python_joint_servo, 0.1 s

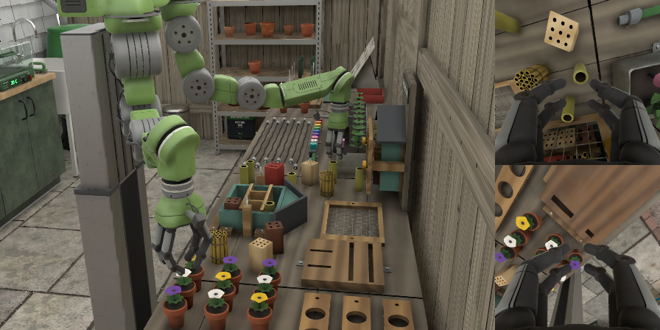R joints 61 -13 86 39 121 147 -165, 293 -572 208, 1 1 -100, -71 -70 -1, 20, tips 19 -18 147, 18 18 147, -18 18 146, -18 -18 147. L joints 19 13 52 36 135 127 11, 563 362 121, -1 -1 -100, 26 97 -1, 35, tips 18 26 147, 18 -25 147, -18 -26 147, -18 26 146. Torso joints 818. Base. Camera 609 -1493 771, -18 92 -35, 98 18 -3
right.servo_j([1.065, -0.223, 1.506, 0.679, 2.111, 2.573, -2.886])
right.gripper.move(0.020)
right.move_thumb(0.019, -0.018, 0.147)
right.move_index(0.018, 0.018, 0.147)
right.move_middle(-0.018, 0.018, 0.146)
right.move_ring(-0.018, -0.018, 0.147)
left.servo_j([0.333, 0.219, 0.908, 0.635, 2.364, 2.211, 0.190])
left.gripper.move(0.035)
left.move_thumb(0.018, 0.026, 0.147)
left.move_index(0.018, -0.025, 0.147)
left.move_middle(-0.018, -0.026, 0.147)
left.move_ring(-0.018, 0.026, 0.146)
torso.move(0.818)
base.move(0.000, 0.000, 0.000)

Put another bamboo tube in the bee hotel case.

right.servo_j([1.066, -0.223, 1.506, 0.679, 2.111, 2.573, -2.886])
right.move_middle(-0.018, 0.018, 0.147)
left.servo_j([0.340, 0.244, 0.876, 0.632, 2.383, 2.180, 0.201])
left.move_thumb(0.018, 0.025, 0.147)
left.move_ring(-0.018, 0.026, 0.147)
